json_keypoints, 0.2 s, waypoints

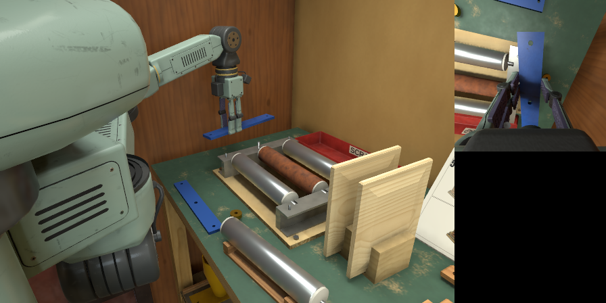R 763 290 139, -1 0 -100, 15 99 0, 39. Base. Camera 104 -343 477, 65 64 -42, 68 -73 -6
{"arm": {"points": [763.9, 290.0, 259.0, 758.8, 260.6, 139.0, 767.5, 319.3, 138.9]}, "base": [0.0, 0.0, 0.000]}

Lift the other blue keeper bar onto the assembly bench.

{"arm": {"points": [748.9, 300.7, 256.0, 742.7, 292.6, 136.0, 753.7, 309.3, 135.9]}}
